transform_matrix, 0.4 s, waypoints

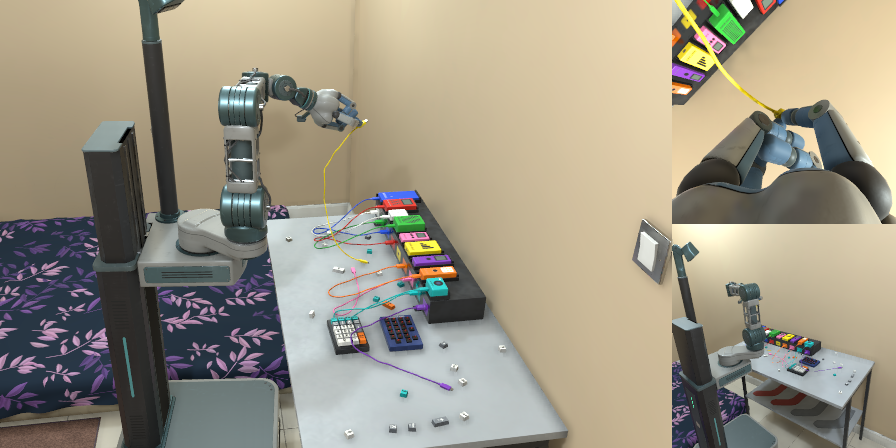R 501 209 455, 84 27 -47, 45 14 88, 0, tips 0 21 128, 9 0 153, 0 -19 95, -9 0 154. Base. Camera 322 -1707 1115, 6 89 -46, 100 -6 2
matrix: -0.305 0.449 0.840 0.501 0.952 0.143 0.270 0.209 0.001 0.882 -0.472 0.455; gripper: 0.000; thumb: 0.000 0.021 0.128; index: 0.009 0.000 0.153; middle: 0.000 -0.019 0.095; ring: -0.009 0.000 0.154
base: 0.000 0.000 0.000

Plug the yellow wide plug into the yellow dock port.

matrix: -0.274 0.713 0.645 0.460 0.962 0.203 0.185 0.202 0.001 0.671 -0.742 0.375; thumb: 0.000 0.027 0.122; index: -0.008 0.000 0.142; middle: 0.000 -0.023 0.098; ring: 0.008 0.000 0.142
base: 0.000 0.000 0.001
